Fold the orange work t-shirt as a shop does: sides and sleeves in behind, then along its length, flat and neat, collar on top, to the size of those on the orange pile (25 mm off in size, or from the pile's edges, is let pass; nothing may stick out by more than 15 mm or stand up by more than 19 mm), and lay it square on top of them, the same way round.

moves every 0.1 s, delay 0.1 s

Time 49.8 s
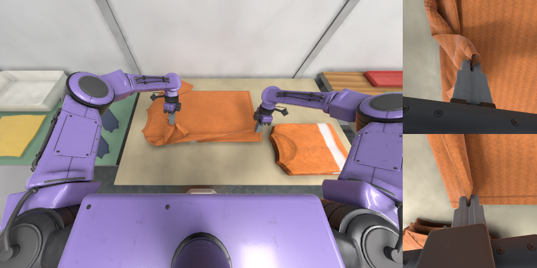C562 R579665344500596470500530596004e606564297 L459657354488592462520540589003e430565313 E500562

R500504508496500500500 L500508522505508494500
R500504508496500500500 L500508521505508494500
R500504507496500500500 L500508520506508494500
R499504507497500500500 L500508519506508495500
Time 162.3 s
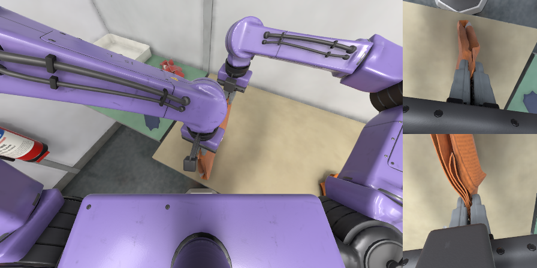C562 R526598340500600500411500545009e598542296 L501598290500600500411500545008e429504271 E500562

R503490498500502500500 L499490500500503500500e490506508
R504491498500504500500 L497491501500504500500e489506508
R505490498500505500500 L496490503500505500500e488507508
R506490497500507500500 L495490503500507501500e487507508
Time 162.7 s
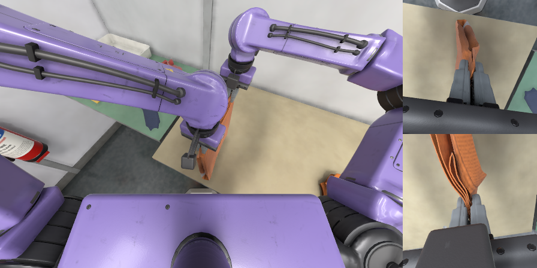C562 R527595339500600500413500549009e599540295 L500594290500600500412501548008e425506273 E500562

R507489496500508500500 L494490504500508501500e487507507
R508489496500509500500 L492490505500509501500
R509489495500510500500 L491489507500510500500
R509490495500512500500 L490490508500512500500
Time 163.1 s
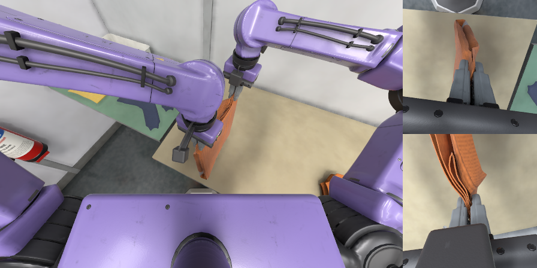C562 R530591338500600500418500557009e600538292 L498591292500600499418500557008e420508275 E500562

R509490494500513500500 L489490509501513500500
R509490493500514500500 L489490510501514500500
R509490492500514500500 L488490511500515500500
R509491492500515500500 L488491512500516501500
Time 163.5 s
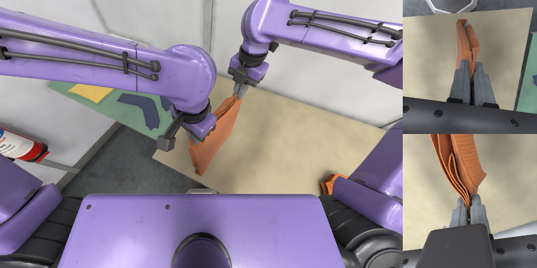C562 R533588336500600500428500569009e603535289 L494587295500600500428500569008e415510276 E500562

R508491492500516500500 L487492514500516501500
R508492491499517500500 L487492516500516501500
R507492490499517500500 L487492517500517500500e484513509
R506493490500518500500 L487493518500518500500
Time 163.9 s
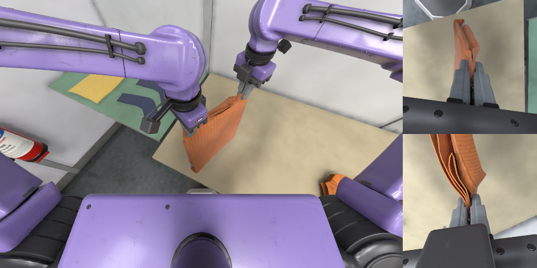C562 R536585333499600500442500581008e605532285 L490585300500600500442500581008e411514278 E500562

R505494489500518499500e505494490 L487494519500518500500
R504494489500519499500 L487494521500518500500e490510505
R503494488499519500500 L487495521500519500500e491509504
R503495488500519500500 L488495522501519500500e492509506
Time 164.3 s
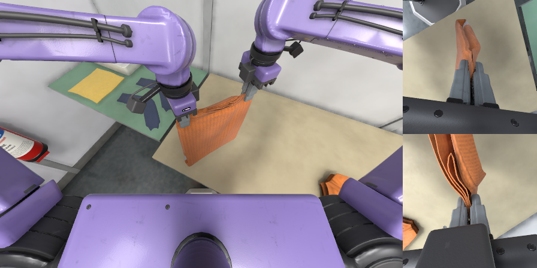C562 R537583329500600500461500592008e606530281 L486583307500600499460501592008e407518281 E500562

R501496488500519500500 L489496522501519500500
R500497488500519500500 L489496523501519500500
R498497488499519500500 L490497523500519501500
R497497488499518500500 L491498524500519501500
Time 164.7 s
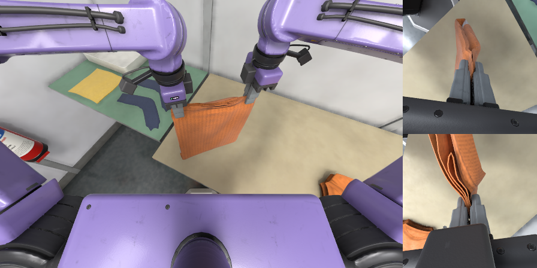C562 R537582325500600500482500598008e607527278 L482582315500600500481500598008e404522284 E500562

R496498488500518500500 L492498523500519500500
R495498488500518500500 L493498523500518500500
R494498488500518500500 L493498523501518500500
R493499488499518500500e496492495 L494499522501517500500e499514511
